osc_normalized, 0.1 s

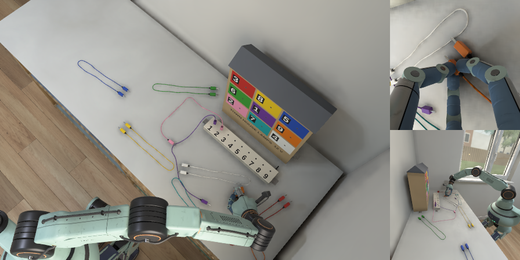R 454 -414 19, 42 48 -77, -50 -58 -64, 5, tips 0 -8 145, 11 4 146, -11 4 146. Base. Camera 143 -432 1284, 31 21 -92, 58 -81 1

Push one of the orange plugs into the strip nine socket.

[0.003, 0.001, 0.096, 0.000, 0.000, 0.000, 1.00, 0.000, 0.000, 0.000, -0.008, -0.007, -0.003, 0.009, -0.007, -0.005, 0.000, 0.000, 0.000]
